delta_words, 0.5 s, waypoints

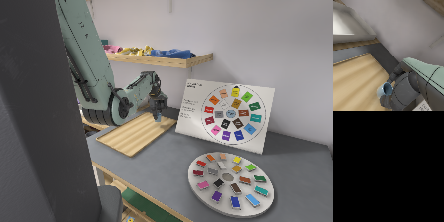R -51 408 873, 3 100 -1, 33 0 95, 21, tips 20 27 149, 20 81 151, 8 53 80, -13 49 71. Base. Camera 484, 0 40 91, 100 0 0

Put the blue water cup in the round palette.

R right 74 up 20 near 106 tipaway 0 close 15t501512498i501490497m500501496r500501496 B500500500
